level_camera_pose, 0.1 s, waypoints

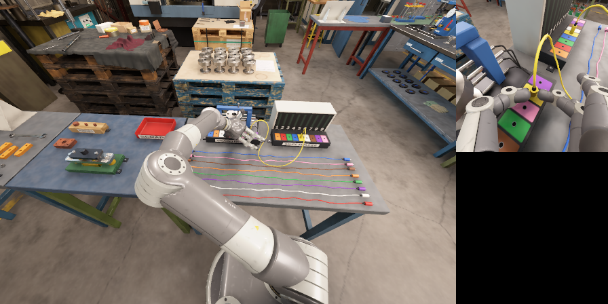R 120 612 641, 71 61 34, 44 0 -90, 12, tips 0 -15 158, 30 95 176, 0 20 161, -30 95 177. Base. Camera 676, 0 77 63, 100 0 0
R530653410571561534544500410012t500500500i500500500m500500500r500500500 B500500500

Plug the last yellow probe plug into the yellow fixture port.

R529651409571562535544500410016t500495500i500509496m500502500r500509496
